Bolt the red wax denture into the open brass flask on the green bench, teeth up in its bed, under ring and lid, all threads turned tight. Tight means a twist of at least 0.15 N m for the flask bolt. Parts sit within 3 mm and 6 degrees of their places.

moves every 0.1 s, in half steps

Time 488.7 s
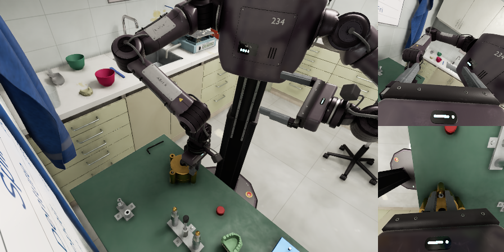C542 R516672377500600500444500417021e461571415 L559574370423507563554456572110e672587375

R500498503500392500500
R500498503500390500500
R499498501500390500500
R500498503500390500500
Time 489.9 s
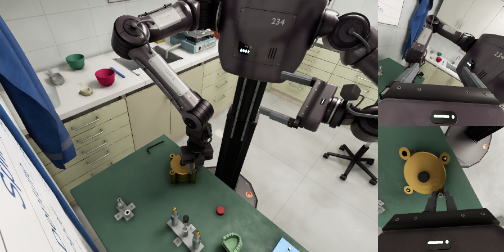C542 R516672377500600500594500535021e465557406 L560574370423507563555457572110e672587375

R497500503500392500500e499504501
R500498503500390500500e497506503
R499500504500390500500e499504501
R500500503500390500500e500502500
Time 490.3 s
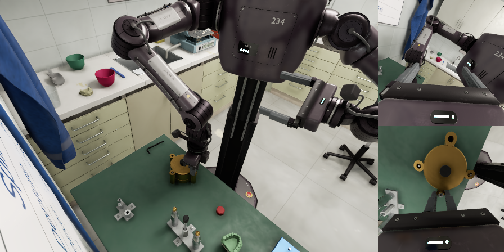C542 R516672377500600500537500593021e465557407 L559574370423507563554456572110e672587375

R500498503500392500500e503496497
R499498501500392500500
R500500503500392500500
R500498503500406500500
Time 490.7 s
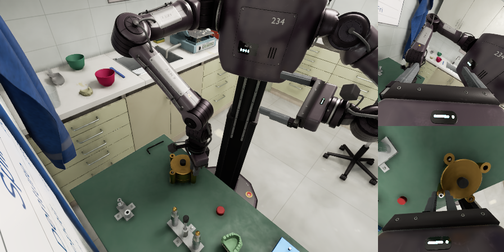C542 R516672377500600500456500590021e467554405 L559574370423507563554456572110e672587375

R500498503500418500500
R500500503501430499500e538450470
R499500501501460499500e540452470
hold
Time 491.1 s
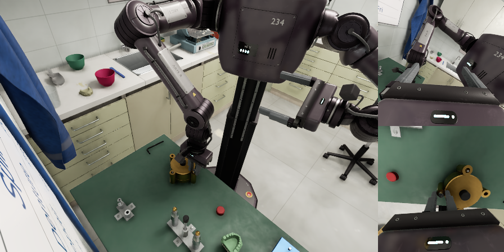C542 R516672377500600500419500558021e473545399 L559574370423507563554456572110e672588375

R499498504500500500500
R499498504500500500479
hold
hold
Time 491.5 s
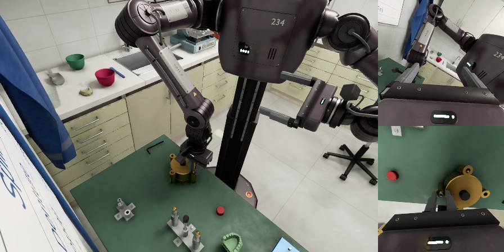C542 R516672377500600500419500558021e473545399 L559574370423507563554456572110e672588375

hold
hold
hold
hold
hold
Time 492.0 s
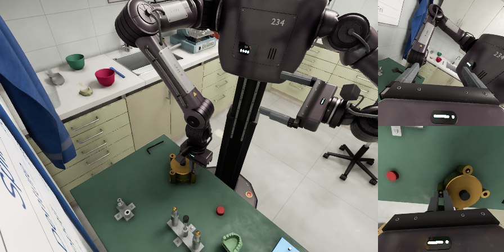C542 R516672377500600500419500558012e473545399 L559574370423507563555456572110e672588375

R500500503499548501500
R500500503499594501500e466544520
R501500501499608499500e454568539
R500500503499610499500e463568539
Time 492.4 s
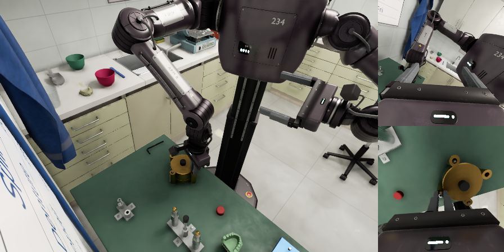C542 R516672377500600500461500592012e467553404 L559574370423507563554457572110e672587375

R500500503499610499500
R500500503500610500500
R500500503500610500500
R500500503497610500500
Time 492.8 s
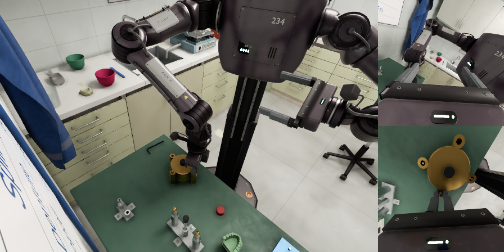C542 R516672377500600500543500590012e463562410 L559574370423507563554457572110e672587375

R500500503500610500500
R499500501500610500500
R499500501499610501500
R499500501499608501500e499516507
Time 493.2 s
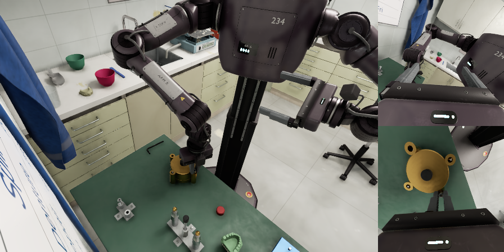C542 R516672377500600500596500528012e461568414 L559574370423507563554457572110e672587375

R499500501499608501500
R499500501499608501500e500516506
R499500501500610500500
R499500501500610500500
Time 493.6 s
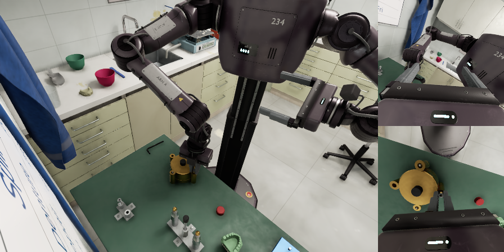C542 R516672377500600500585500448012e460572416 L559574370423507563554456572110e672587375

R500500503500610500500
R500500503500610500500
R500500503500610500500e504518507
R500500503500610500500
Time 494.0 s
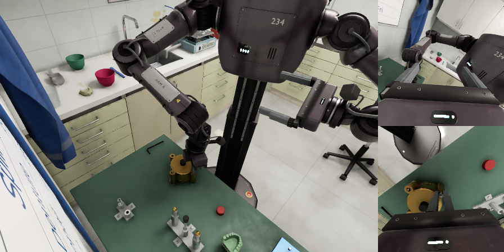C542 R516672377500600500518500402012e460577419 L559574370423507563555457572110e672587375

R500500503500610500500e503514506
R500500503500608500500e503502497
R500500503500608500500
R500500503500610500500e503506500
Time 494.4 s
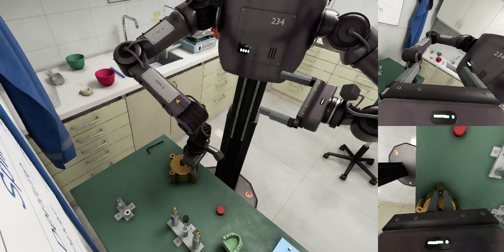C542 R516672377500600500439500421012e461579420 L559574370423507563554456572110e672587375

R500500503500610500500e503496494
R500500503500608500500e501496496
R500500503500608500500
R500500503500602500510
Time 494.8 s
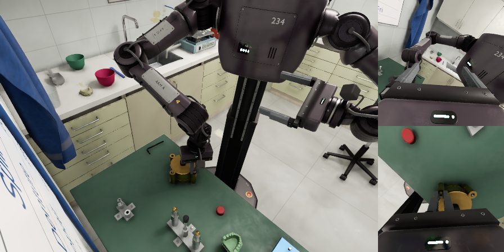C542 R516672377500600500400500492012e461580420 L559574370423507563555457572110e672587375

R500500503500564500509
R500500503500522500500
hold
hold
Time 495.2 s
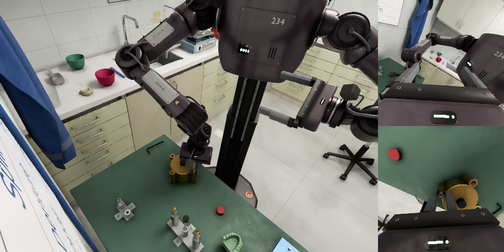C542 R516672377500600500402500521020e461582421 L559574370423507563554457572110e672587375

hold
hold
hold
R500498503500454500500e498486490
R500498503500406500500
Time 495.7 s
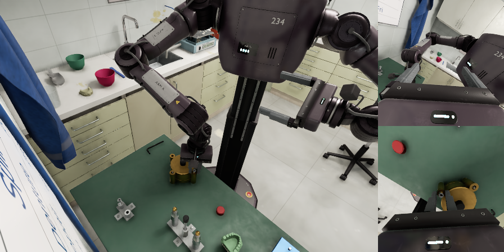C542 R516672378500600500400500496021e461581421 L559574370423507563554456572110e672587375

R499498501500392500500
R500500503500392500500
R500500503500390500500e500474483
R499498501500390500500
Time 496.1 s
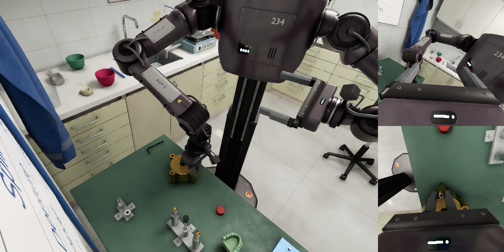C542 R516672377500600500436500423021e461576418 L559574370423507563554456572110e672587375

R497498503500390500500
R499500504500390500500
R500498503500392500500e504472482
R501498501500392500500
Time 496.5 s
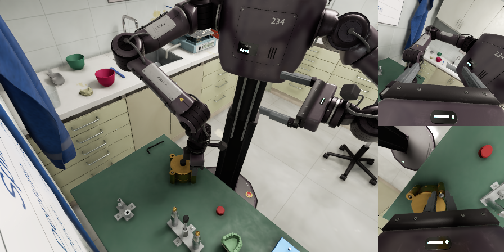C542 R516672377500600500514500401021e461571415 L559574370423507563554457572110e672587375

R501498501500390500500
R500498503500390500500
R500498503500390500500
R497500503500392500500e507468481
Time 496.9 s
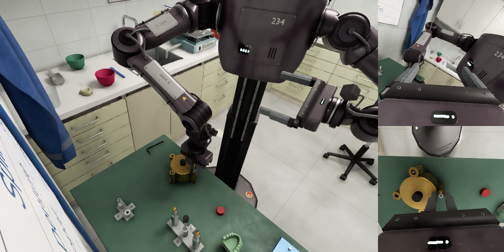C542 R516672377500600500583500445021e462565411 L559574370423507563554456572110e672587375

R497500503500392500500
R499498501500390500500
R500498503500390500500
R500498503500390500500
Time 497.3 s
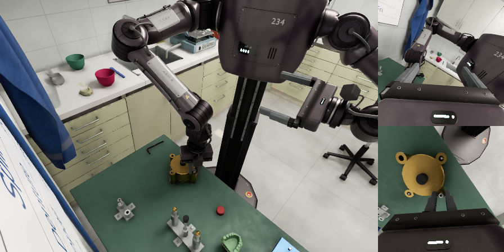C542 R516672377499600500597501525021e464559408 L559574370423507563554456572110e672587375

R500498503501392499500e504486493
R500500503501392499500e501500499
R500500503500392500500e503500497
R500498503499390499500e497502503
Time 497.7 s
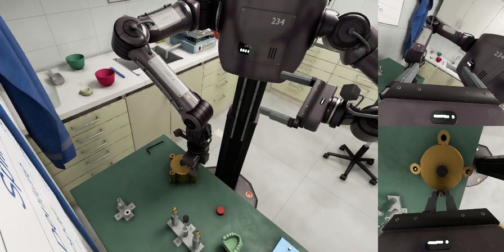C542 R516672377500600500547500588021e465557406 L559574370423507563555457572110e672587375

R499498501499390499500e497500503
R497500503500392500500e500502500
R500500503500392500500
R500500503500392500500
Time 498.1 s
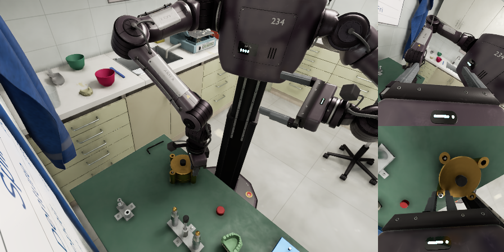C542 R516672377500600500466500594021e465556406 L559574370423507563554456572110e672587375

R500498503500408500500
R500498503500426500500
R501498501500434500500e533456471 Le496500496
R499498501500454500500e545446465
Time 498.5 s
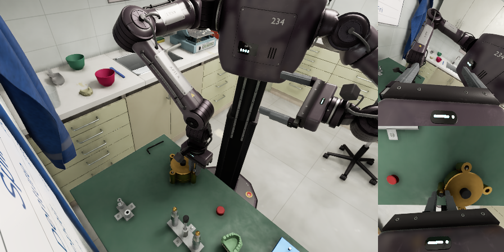C542 R516672377500600500421500561021e470549402 L559574370423507563555457572110e672587375

hold
R499500504500498500500
R499500504500500500479
hold
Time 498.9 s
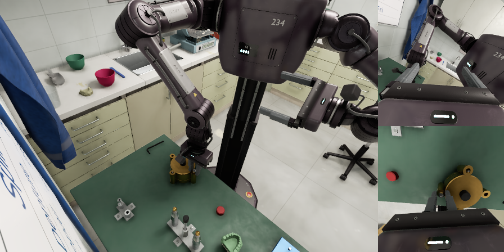C542 R516672377500600500419500558021e473545399 L559574370423507563554456572110e672588375

hold
hold
hold
hold
R500498503500546500500
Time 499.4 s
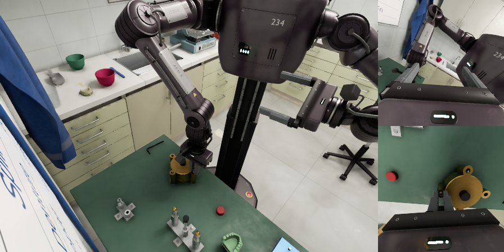C542 R516672377500600500422500562011e473545399 L559574370423507563555457572110e672588375

R500498503500594500500e469538520
R500498503499608499500e455560538
R500498503499610499500e463566539
R500498503500610500500
